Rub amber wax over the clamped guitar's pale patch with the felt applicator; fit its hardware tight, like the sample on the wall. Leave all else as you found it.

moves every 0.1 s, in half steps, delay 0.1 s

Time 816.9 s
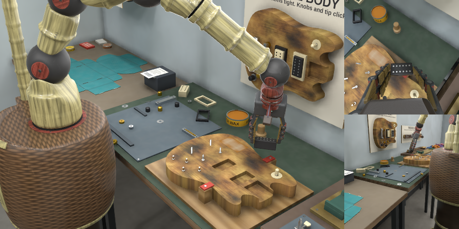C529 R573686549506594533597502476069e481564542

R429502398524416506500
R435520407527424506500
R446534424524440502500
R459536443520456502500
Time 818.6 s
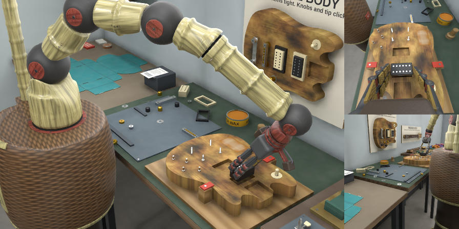C529 R552694519468583546582500557069e491583521

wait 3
R498496499
R498498495
R498502495498500499500
R499506497
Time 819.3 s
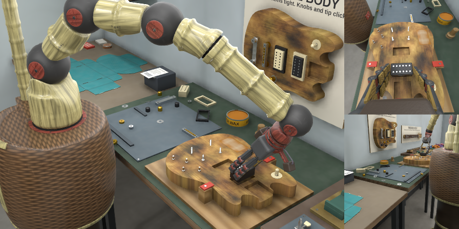C529 R553695519468583546582500557069e491583521

R497506501
R496506503
R496508503
R496512503
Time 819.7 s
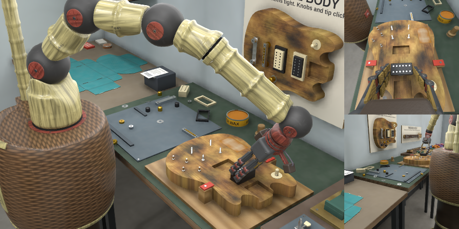C529 R553696518468583546582500557069e491584521

R497496501
hold
hold
hold
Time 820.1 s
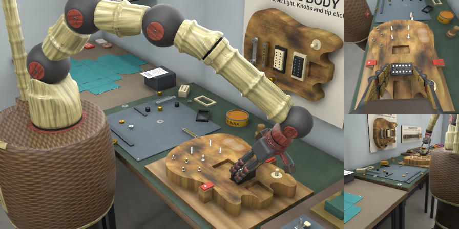C529 R553696518468583546582500557069e491584521

hold
hold
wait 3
R496494503
R496492503
